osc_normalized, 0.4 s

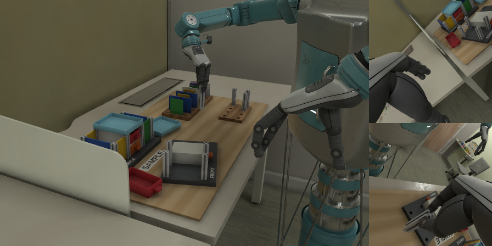R 381 -265 930, -2 10 -99, -21 97 10, 0, tips 15 37 124, 16 59 125, 7 44 63. L 329 362 1021, -1 0 -100, -87 50 0, 96, tips 15 12 123, 21 -106 124, 4 -106 125. Base. Camera 561 808 1278, -11 -91 -40, -99 11 2

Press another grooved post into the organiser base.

[0.356, 0.460, -0.032, 0.014, 0.003, -0.389, 0.99, 0.000, 0.000, 0.000, 0.000, 0.000, 0.000, 0.000, 0.000, 0.000, 0.000, 0.000, 0.000, 0.000, 0.000, 0.000, -1.00, 0.000, 0.000, 0.000, 0.000, 0.000, 0.000, 0.000, 0.000, 0.000, 0.000, 0.000, 0.000]
